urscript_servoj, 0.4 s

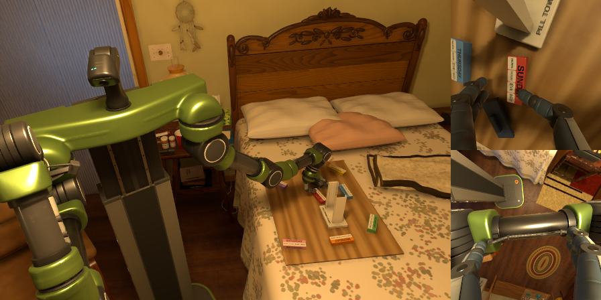R joints 0 79 129 0 112 0, 259 -220 1410, 0 0 -100, 100 0 0, 126, tips 0 -75 146, 12 74 147, -12 74 147. L joints 96 41 47 -8 -112 -20, 12 817 799, 5 24 -97, -20 -95 -24, 48, tips 0 -4 139, 12 -69 147, -12 -69 147. Torso joints 605. Base. Camera 871 -117 1881, -74 39 -55, 50 86 -7
servoj([0.0055, 1.3796, 2.2531, 0.0031, 1.9520, -0.0033]) # right
rq_move(0) # right
set_thumb([0.000, -0.075, 0.146]) # right
set_index([0.012, 0.074, 0.147]) # right
set_middle([-0.012, 0.074, 0.147]) # right
servoj([1.6800, 0.7083, 0.8195, -0.1463, -1.9570, -0.3440]) # left
rq_move(157) # left
set_thumb([0.000, -0.004, 0.139]) # left
set_index([0.012, -0.069, 0.147]) # left
set_middle([-0.012, -0.069, 0.147]) # left
set_torso([0.605])
set_base([0.000, 0.000, 0.0000])

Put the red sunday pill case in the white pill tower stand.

servoj([1.6774, 0.6921, 0.8229, -0.1443, -1.9448, -0.3393]) # left
set_index([0.012, -0.070, 0.147]) # left
set_middle([-0.012, -0.070, 0.147]) # left
set_base([0.000, 0.000, -0.0001])
